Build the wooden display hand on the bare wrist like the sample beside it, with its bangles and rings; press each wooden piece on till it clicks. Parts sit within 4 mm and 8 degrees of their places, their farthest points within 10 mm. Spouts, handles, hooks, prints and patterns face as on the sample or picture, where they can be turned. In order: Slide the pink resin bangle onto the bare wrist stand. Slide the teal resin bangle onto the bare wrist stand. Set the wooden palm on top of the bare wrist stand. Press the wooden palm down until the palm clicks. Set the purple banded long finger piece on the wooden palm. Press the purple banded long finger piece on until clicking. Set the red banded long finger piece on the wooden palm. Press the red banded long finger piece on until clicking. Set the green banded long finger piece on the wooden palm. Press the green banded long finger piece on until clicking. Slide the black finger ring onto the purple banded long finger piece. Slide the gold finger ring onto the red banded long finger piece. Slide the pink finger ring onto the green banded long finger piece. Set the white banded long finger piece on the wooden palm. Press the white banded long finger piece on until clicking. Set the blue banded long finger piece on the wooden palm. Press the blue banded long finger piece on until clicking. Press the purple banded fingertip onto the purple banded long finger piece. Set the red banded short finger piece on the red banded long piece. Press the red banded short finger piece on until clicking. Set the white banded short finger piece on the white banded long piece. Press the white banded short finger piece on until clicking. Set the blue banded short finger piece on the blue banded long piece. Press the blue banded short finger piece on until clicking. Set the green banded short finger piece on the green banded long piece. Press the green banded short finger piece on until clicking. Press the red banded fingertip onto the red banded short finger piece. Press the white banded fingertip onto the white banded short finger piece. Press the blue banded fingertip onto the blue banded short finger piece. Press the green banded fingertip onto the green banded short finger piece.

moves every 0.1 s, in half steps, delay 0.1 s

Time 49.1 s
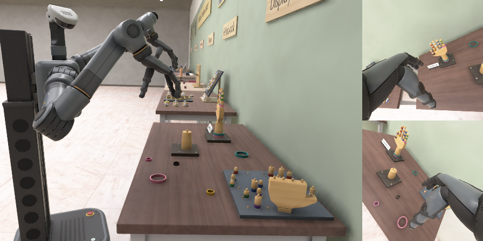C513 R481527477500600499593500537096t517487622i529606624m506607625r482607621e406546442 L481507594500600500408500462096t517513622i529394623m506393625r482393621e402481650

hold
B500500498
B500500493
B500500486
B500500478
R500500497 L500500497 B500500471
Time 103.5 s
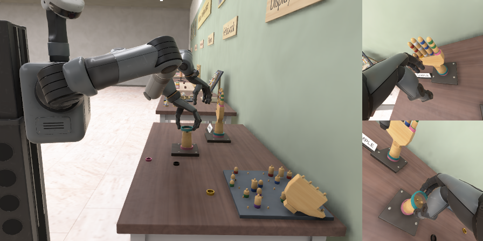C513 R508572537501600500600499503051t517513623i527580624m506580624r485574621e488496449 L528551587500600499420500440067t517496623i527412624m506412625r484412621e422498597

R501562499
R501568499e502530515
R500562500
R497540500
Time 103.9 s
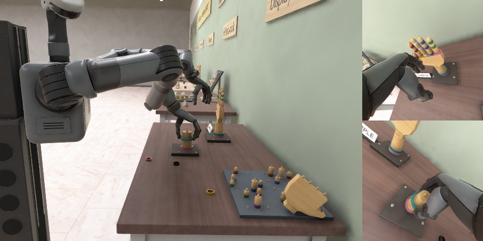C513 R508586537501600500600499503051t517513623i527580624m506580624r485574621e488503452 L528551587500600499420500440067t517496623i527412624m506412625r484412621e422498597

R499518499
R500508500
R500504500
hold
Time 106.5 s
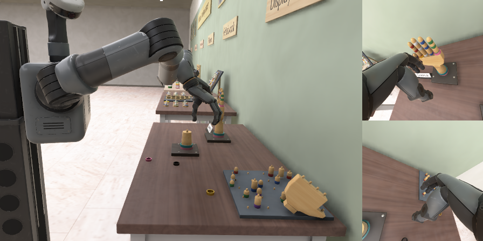C513 R528554500501600500590499456071t516502623i528590624m506591624r484591621e487486422 L528551587500600499420500441067t517496623i527412624m506412625r484412621e422498597

R547496410499536501500t500503500i500496500m500497500r500497500e495500458
R547496410499536501500t500509500i499494500m500491500r501492500
R547498410499536501500t500511500i499494500m500494500r501494500
R546498412499538499500t500505500i499494500m500495500r500495500
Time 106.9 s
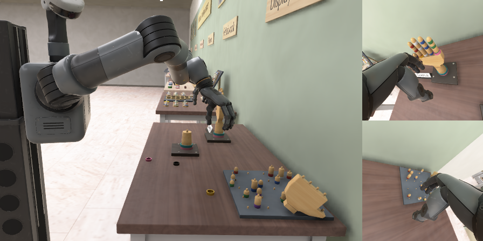C513 R539553480500600500574500433059t516509624i527585624m506584624r484585621e486487413 L528551587500600499420500440067t517496623i527412624m506412625r484412621e422498597

R546498409499538499500t500504500i499495500m500496500r500496500e494502471
R546500409500536500500i500498500m500498500e493502472
R548500409500536500500t500501500i500498500m500498500r500498500e495506476
R550500407500536500500t500501500i500498500r500499500
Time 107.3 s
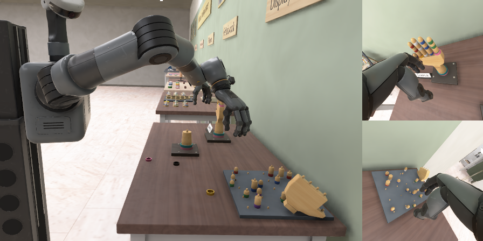C513 R549553460500600500552500415052t516513624i527581624m506581624r484581621e485488407 L528551587500600499420500440067t517496623i527412624m506412625r484412621e422498597

R550500404500534500500t501505500i500496500m500498500
R547500405499534499500t500502500i500499500m500499500
R548502406499532499500t501500500
R547502410500528500500t500498500e503510497
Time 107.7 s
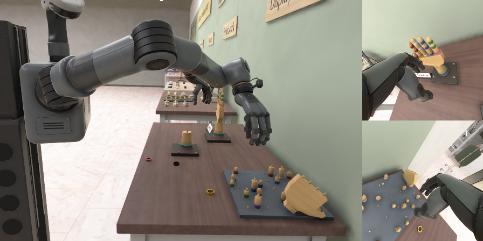C513 R560554439500600500528500404048t517515624i526579624m506580624r484581621e485492403 L528551587500600499420500440067t517496623i527412624m506412625r484412621e422498597

R543502415500526500500i500501500
R534498433499520499500
R523500454499512499500
R512500475499506499500
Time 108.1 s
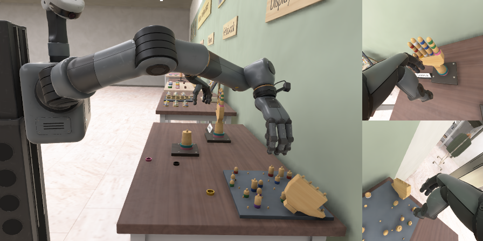C513 R568554424500600500513500401050t517514624i527580624m506580624r484581621e486494403 L528551587500600499420500440067t517496623i527412624m506412625r484412621e422498597

R504500493
hold
hold
R507486495500504497500t500503500i500497500m500497500r500497500
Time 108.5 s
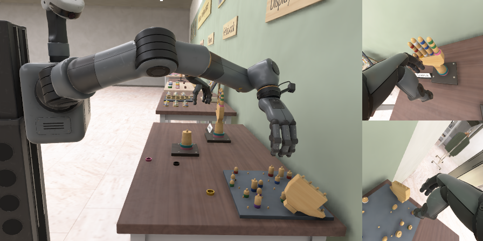C513 R569554423500600500512500401050t517514624i527580624m506580624r484581621e486494403 L528551587500600499420500440067t517496623i527412624m506412625r484412621e422498597

R516476488501510493500i500498500m500499500r500495500
R533482479501518490500t501514498i499493499m500497499
R548496471499524486500t500501500i500500501m500500501
R555516466499526483500t500511499i500494500m500496500
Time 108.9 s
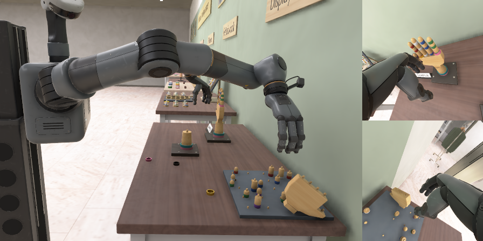C513 R576551418508600500499500400038t518522623i526575624m506578624r485576621e488496408 L528551587500600499420500440067t517496623i527412624m506412625r484412621e422498597

R552536467499528480500t499496501i500501501m500499501
R541556476498530479500m500498500
R529574483495528482500i500502500
R515586492495518487500e511550532
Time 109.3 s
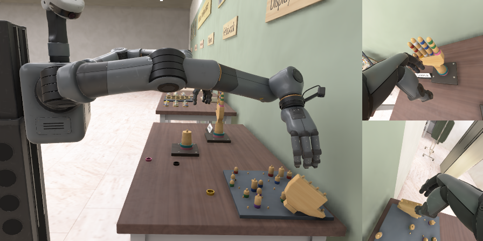C513 R586562413521598495478500402040t517519624i526575625m506576625r485576621e493508417 L528551587500600500420500440067t517496623i527412624m506412625r484412621e422498597

R504588498498508493500t500503500i500496500m500497500r500497500
R499572499t500505500i499495500m500495500r500495500
R499552499t500505500i499495500m500495500
R500528500t500505500i499494500m500495500r500495500
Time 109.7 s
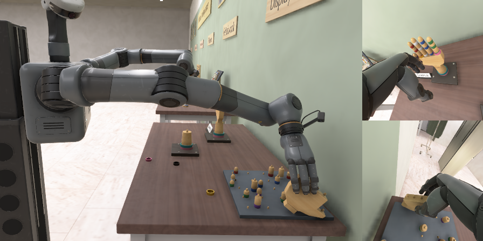C513 R586578412523597494474500403032t517523624i526571625m506572625r485572621e494516420 L528551587500600500420500440067t517496623i527412624m506412625r484412621e422498597

R500512500t500504500i499494500m500495500r500495500
R500504500t500504500i499494500m500495500r500495500
Rt500504500i499494500m500494500r500495500
Rt500499500i500499500m500494500r500495500
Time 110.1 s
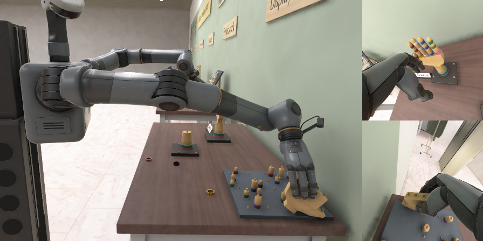C513 R586580412523597494474500403023t517526624i525565625m506566625r486566621e494517420 L528551587500600499420500440067t517496623i527412624m506412625r484412621e422498597

Rt500501500i500498500m500499500r501494500
Rt501513496i499492497m500498498r501494500
Rt502527491i499485495m500496497r500495499
Rt504534487i499482493m500492496r500495498
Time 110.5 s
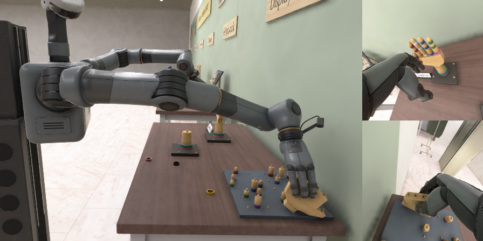C513 R587580412523597494474500403021t517527623i525564625m506564624r486562622e494517420 L528551587500600499420500440067t517496623i527412624m506412625r484412621e422498597

R500498500m500492497r500494498
R500494500t503532488i498481493
R500486500r500495498
R500466500
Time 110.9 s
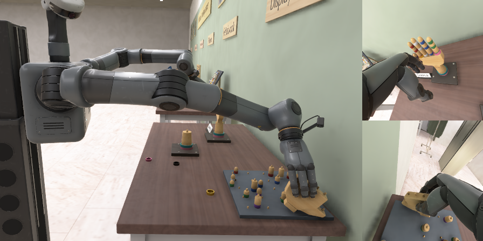C513 R587579412523597494474500403019t517527623i525563625m506563624r486562621e494517420 L528551587500600499420500440067t517496623i527412624m506412625r484412621e422498597

R499446501499498499500
R496426513498488496500
R494416524498474493500e481422447
R489422544498468490500
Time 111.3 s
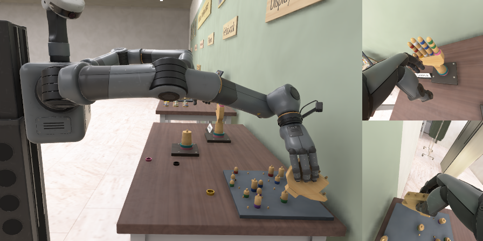C513 R586564415527596495484500401019t517527623i525563625m506563624r486562621e492505413 L528551587500600499420500440067t517496623i527412624m506412625r484412621e422498597

R486438563500466489500
R483456574501466490500
R482470576501466490500
R478482575502466489500
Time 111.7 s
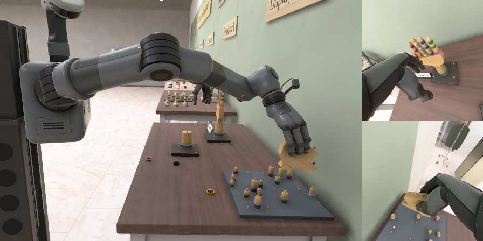C513 R583553431535593503510499401019t517527623i525563625m506563624r486562621e487496405 L528551587500600499420500440067t517496623i527412624m506412625r484412621e422498597

R475486572502466489500e483478477
R473492571504466490500e485480481
R473496571504466490500
R472502566505464488500
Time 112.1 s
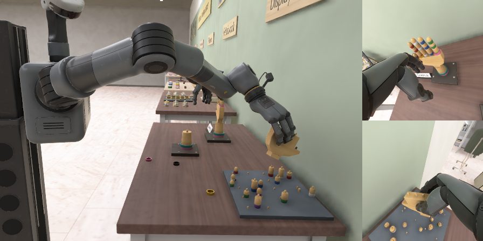C513 R577551447541590515536499407019t517527623i525563625m506563624r486562621e484492400 L528551587500600499420500440067t517496623i527412624m506412625r484412621e422498597

R472502564507464490500
R469504561507466493500
R467506562507466490500e491498483
R467510559508466491500
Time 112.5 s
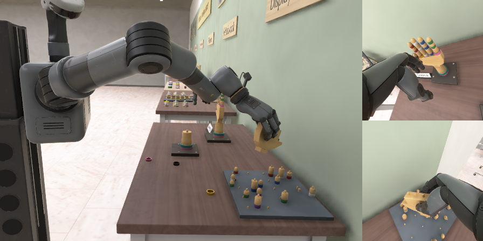C513 R571552462542586530559500420019t517527623i525563625m506563624r486562621e482492396 L528551587500600499420500440067t517496623i527412624m506412625r484412621e422498597

R466510558508466491500
R464512557508466491500
R464514557510466493500
R461514557511466494500e497510489
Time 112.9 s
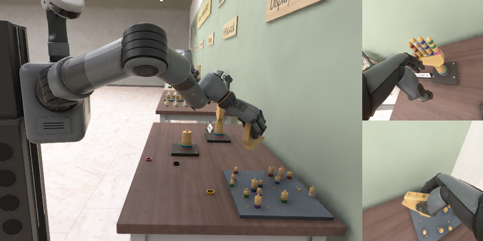C513 R562555475537581546578500438019t517527623i525563625m506563624r486562621e481495392 L528551587500600499420500440067t517496623i527412624m506412625r484412621e422498597

R460516556510466495500e497510489
R459518557510464495500e500516489
R457522556511464494500e501522490
R453526554511466494500e502524491
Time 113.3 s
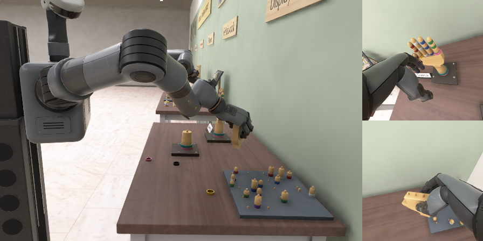C513 R553559488526575561592500461019t517527623i525563625m506563624r486562621e481498390 L528551587500600499420500440067t517496623i527412624m506412625r484412621e422498597

R451530553511466497500e505532494
R449534556513464498500e507550490
R446542553513466498500e507570487
R450554546511468500500e505588491
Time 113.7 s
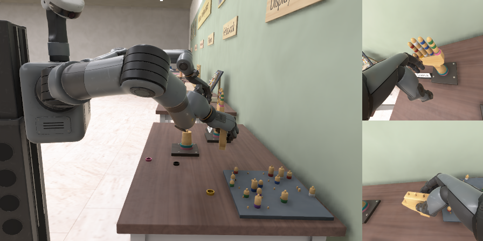C513 R540566501510569571599500486019t517527623i525563625m506563624r486562621e482508388 L528551587500600499420500440067t517496623i527412624m506412625r484412621e422498597

R456560536510470498500e501588490
R473558521507478498500e497580494
R488548508504488501500e493564493
R496526502e496538499
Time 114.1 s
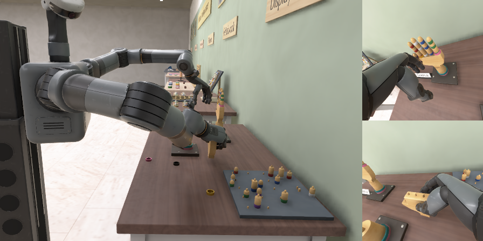C513 R534578507497565576600500503019t517527623i525563625m506563624r486562621e482525387 L528551587500600499420500440067t517496623i527412624m506412625r484412621e422498597

Re499510499
hold
R500500500
R500500500501500499500
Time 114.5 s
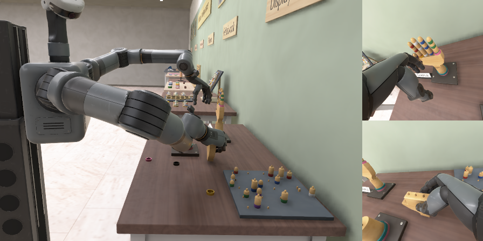C513 R534579506497565576600501503019t517527623i525563625m506563624r486562621e482527387 L528551587500600499420500440067t517496623i527412624m506412625r484412621e422498597

R500502500501500496500
R499506499501500493500m500493498
R499508499
R500508500500500497500
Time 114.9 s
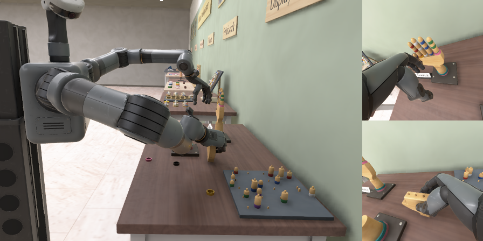C513 R534581506500565576600497503019t517527623i525563625m506563624r486562621e481530386 L528551587500600499420500440067t517496623i527412624m506412625r484412621e422498597

R500506500
R500506500
R500506500
R500506500
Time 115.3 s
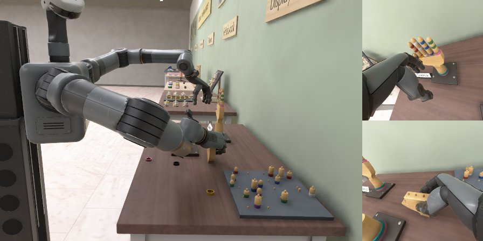C513 R534582506500565576600496503019t517527623i525563625m506563624r486562621e481531386 L528551587500600499420500440067t517496623i527412624m506412625r484412621e422498597

R500500500
hold
R500500500
hold
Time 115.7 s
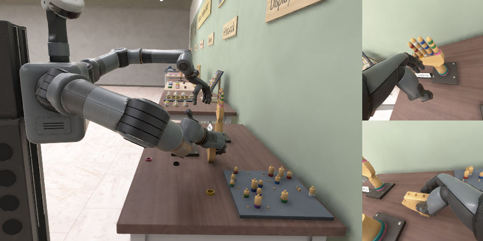C513 R534582506500565576600496503020t517527623i525564625m506564624r486562621e481531386 L528551587500600499420500440067t517496623i527412624m506412625r484412621e422498597

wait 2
Rt502526491i499485495m500495498
Rt501510497i500494498m500498499r500498499
Rt500499500i500501500m500501500r500501500
Rt500499500i500501500m500501500
Rt500499500i500502500m500502500r500502500
Rt500499500i500502500m500503500r500503500
Rt500496500i501506500m500505500r499506500
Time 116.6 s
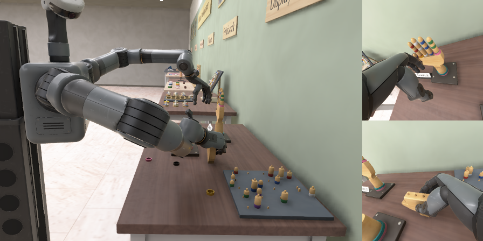C513 R534582506500565576600496503024t517525624i525566625m506565624r486564621e481531386 L528551587500600499420500440067t517496623i527412624m506412625r484412621e422498597

Rt500490500i501510500m500510500r499510500
Rt500491500i501510500m500510500r499510500
Rt500494500r499508500
hold
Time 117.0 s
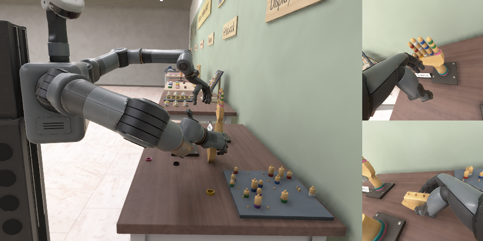C513 R534582506500565576600496503043t517516624i526576625m506575624r485575621e481531386 L528551587500600499420500440067t517496623i527412624m506412625r484412621e422498597

hold
hold
Rt500501500
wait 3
R500498500
hold
R499496501494500500500
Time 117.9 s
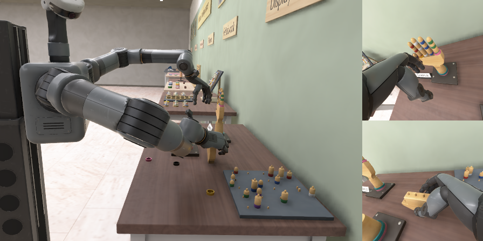C513 R534582507500565576600496503044t517516624i526577625m506577624r485577621e481531386 L528551587500600499420500440067t517496623i527412624m506412625r484412621e422498597

R499496501489500500500
R500492503482502499500
R502488504473502500500
R500484506466500501500
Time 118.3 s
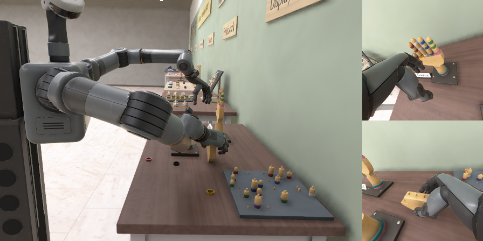C513 R534581507501573569600497503044t517516624i526577625m506577624r485577621e484522390 L528551587500600500420500440067t517496623i527412624m506412625r484412621e422498597

R500484506463502502500
R497486506463502502500e519432547
R499486504462502500500e516438550
R499484507462500500500
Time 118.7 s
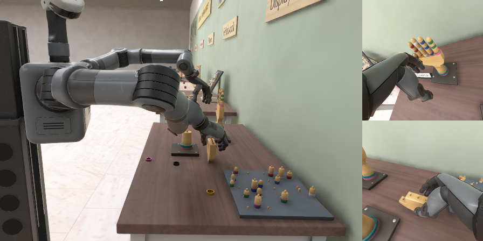C513 R534579507501588547600498502044t517516624i526577625m506577624r485577621e488509400 L528551587500600500420500440067t517496623i527412624m506412625r484412621e422498597

R499486507460500502500t500502500i500497500m500498500r500497500
R499486507463502502500t500504500m500499500
R499486507463502502500t501513498i499493499m500497499
R502488507465502500500t500502500i500498500m500499500
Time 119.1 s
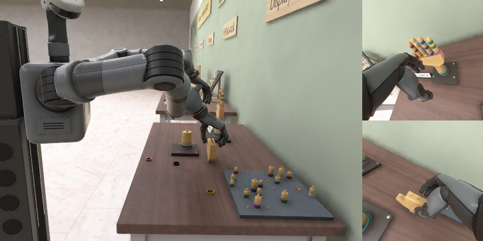C513 R533576507500598520600499502040t517519624i526575625m506576624r485575621e491500413 L528551587500600500420500440067t517496623i527412624m506412625r484412621e422498597

R500490506469502501500t501509499i500494499m500496500e503474559
R499494504480500501500t500495501i500502500m500499501
hold
hold
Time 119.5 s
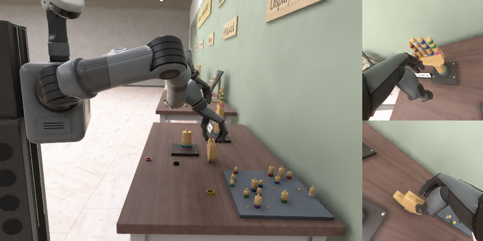C513 R533574508500600500600500501032t517524623i526571624m506573625r485575621e491497421 L528551587500600499420500440067t517496623i527412624m506412625r484412621e422498597

hold
R500508497r500499500
R498516496
R498514496499500499500
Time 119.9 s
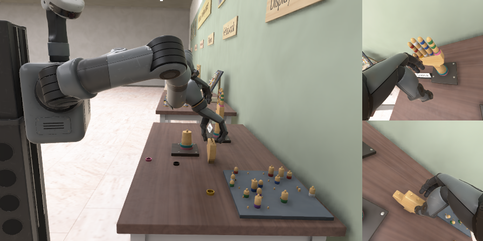C513 R533576507500600501600500501037t517520624i526574624m506574625r485574621e491498420 L528551587500600499420500440067t517496623i527412624m506412625r484412621e422498597

R500508497t500503500i500498500m500497500r500497500
R499508499t500505500i500496500m500495500r500494500
R500510500t500505500m500494500
R500510500t500505500i500496500m500494500r501494500
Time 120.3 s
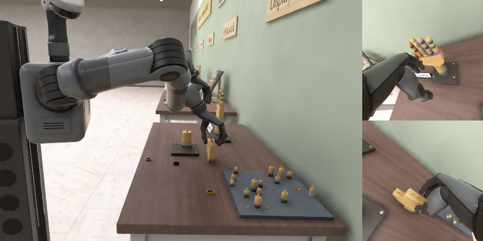C513 R533578507501600500600499501031t517523624i526571624m506570625r485570621e491499421 L528551587500600499420500440067t517496623i527412624m506412625r484412621e422498597

R500508500t500504500i500496500m500494500r501494500
Rt500504500i500496500m500494500r501494500
Rt500499500i500496500m500499500r501494500
Ri500496500r500499500
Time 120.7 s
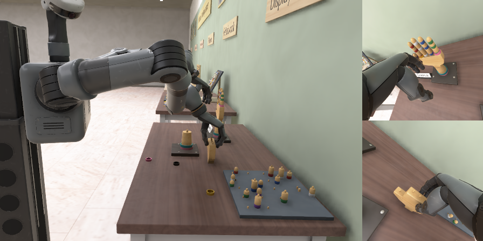C513 R533579507501600500600499501023t517526624i525567624m506565625r486564621e492499421 L528551587500600499420500440067t517496623i527412624m506412625r484412621e422498597

Ri500496500
Rt499503499i500501500m500499499r500498499
R500498500t501515496i500495498m500495498
R500494500t502527492i499489496m500492497r500496499
